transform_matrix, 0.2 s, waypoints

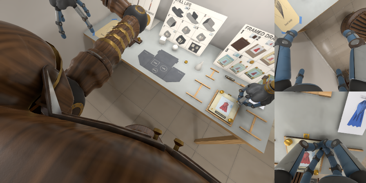R 640 -467 41, 1 0 -100, -76 -65 -1, 2, tips 0 -11 175, 14 -6 176, 14 11 174, -11 15 174. L 501 640 317, 0 0 -100, 0 -100 0, 195, tips 0 110 179, 110 0 179, 0 -110 179, -110 0 179. Base. Camera 91 28 743, 38 20 -90, 45 -89 0
right matrix: 0.646 -0.763 0.012 0.640 -0.763 -0.646 0.001 -0.467 0.007 -0.010 -1.000 0.041; gripper: 0.002; thumb: 0.000 -0.011 0.175; index: 0.014 -0.006 0.176; middle: 0.014 0.011 0.174; ring: -0.011 0.015 0.174
left matrix: 1.000 0.000 -0.002 0.501 0.000 -1.000 -0.001 0.640 -0.002 0.001 -1.000 0.317; gripper: 0.195; thumb: 0.000 0.110 0.179; index: 0.110 0.000 0.179; middle: 0.000 -0.110 0.179; ring: -0.110 0.000 0.179
base: 0.000 0.000 0.000

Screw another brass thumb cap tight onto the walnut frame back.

right matrix: 0.843 -0.537 0.007 0.641 -0.537 -0.843 0.001 -0.467 0.006 -0.005 -1.000 0.040; gripper: 0.000; thumb: 0.000 -0.001 0.169; index: -0.005 0.000 0.164; middle: 0.000 -0.004 0.164; ring: 0.005 0.000 0.164
left matrix: 1.000 -0.001 -0.001 0.501 -0.001 -1.000 -0.001 0.639 -0.001 0.001 -1.000 0.317
base: 0.000 0.000 -0.001
